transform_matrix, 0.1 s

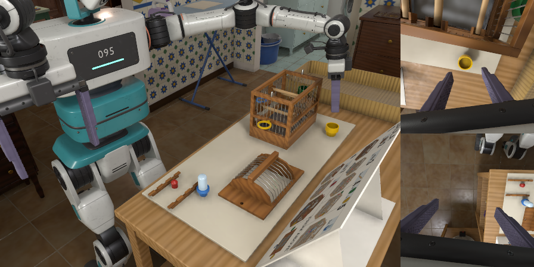R 420 -259 320, 0 0 -100, 0 100 0, 128. L 548 597 132, 13 7 -99, -46 89 0, 65. Base. Camera 968 -373 670, -64 54 -55, 67 74 -5
right matrix: -1.000 0.000 0.000 0.420 0.000 1.000 0.000 -0.259 0.000 0.000 -1.000 0.320; gripper: 0.128
left matrix: -0.878 -0.461 0.130 0.548 -0.456 0.887 0.071 0.597 -0.148 0.003 -0.989 0.132; gripper: 0.065
base: 0.000 0.000 0.000

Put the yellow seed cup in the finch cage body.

right matrix: -1.000 0.000 0.000 0.420 0.000 1.000 0.000 -0.260 0.000 0.000 -1.000 0.319
left matrix: -0.888 -0.438 0.140 0.552 -0.433 0.899 0.064 0.596 -0.154 -0.004 -0.988 0.101
